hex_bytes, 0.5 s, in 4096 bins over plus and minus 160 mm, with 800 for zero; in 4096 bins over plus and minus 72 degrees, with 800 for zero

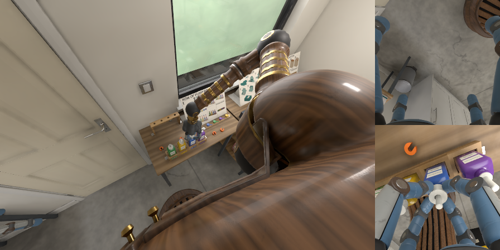R 32 785 450, 1 100 0, 80 -1 -60, 28, tips 0 -23 179, 25 0 179, 0 24 179, -23 0 179. L -611 545 -93, 0 100 0, 82 0 57, 195, tips 0 110 179, 110 0 179, 0 -110 179, -110 0 179. Base. Head -35 55. Camera 1739, 0 82 57, 100 0 0

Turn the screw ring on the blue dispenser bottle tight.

7FC8008037FD7F8E6EF0880081F7E57CC7FE7DA8107D67E482D7F67DB7FD8067FD800800800000800800800800800800800800800800800800800800800800800
